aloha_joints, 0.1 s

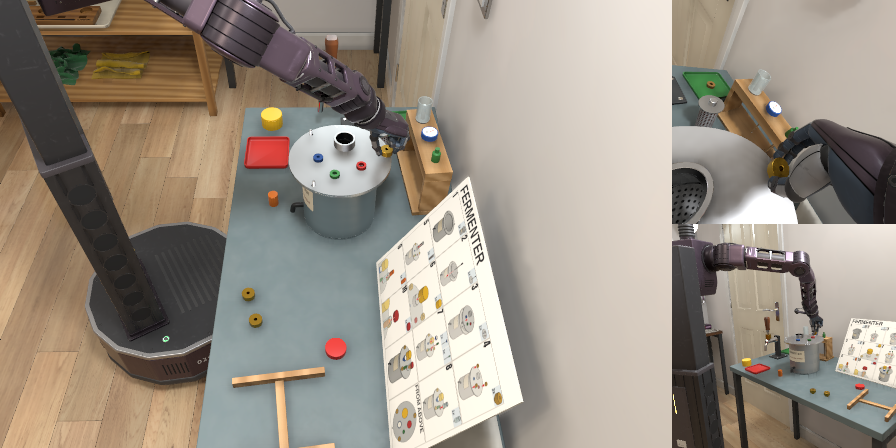R joints 76 71 -122 82 -137 16 -115, 474 -441 944, -1 0 -100, 99 -15 -1, 19, tips 12 23 104, 21 53 105, 6 55 105, -8 34 53, -17 33 48. Torso joints 839. Base. Camera -65 -1129 1722, 34 55 -76, 86 -51 1
[1.334, 1.233, -2.122, 1.423, -2.398, 0.277, -2.011, 0.23, 0.012, 0.023, 0.104, 0.021, 0.053, 0.105, 0.006, 0.055, 0.105, -0.008, 0.034, 0.053, -0.017, 0.033, 0.048, 0.839, 0.000, 0.000, 0.000]

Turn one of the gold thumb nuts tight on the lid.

[1.183, 1.223, -1.890, 1.509, -2.572, 0.637, -1.597, 0.05, 0.014, 0.041, 0.098, 0.019, 0.044, 0.103, 0.005, 0.045, 0.101, -0.009, 0.034, 0.051, -0.017, 0.033, 0.046, 0.839, 0.000, 0.000, 0.000]
